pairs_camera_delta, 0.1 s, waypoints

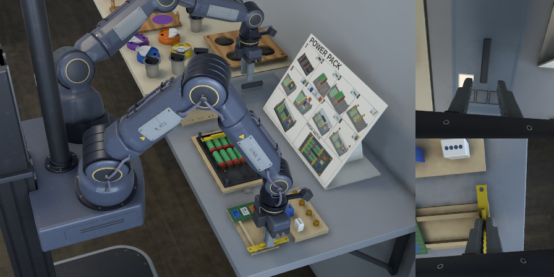R 156 262 1500, -2 78 62, 36 59 -73, 4. L 134 -223 2015, -2 78 63, 36 59 -72, 36. Base. Camera 1169, 2 -78 -63

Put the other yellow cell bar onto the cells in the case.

R: position x=+1 y=-30 z=-11 rotation rx=+0.4 ry=+0.1 rz=+0.1 grip=-4 | L: position x=+0 y=+0 z=+1 rotation rx=+0.2 ry=+0.8 rz=+0.2 | base forward=+1 left=-1 turn_left=+0.0
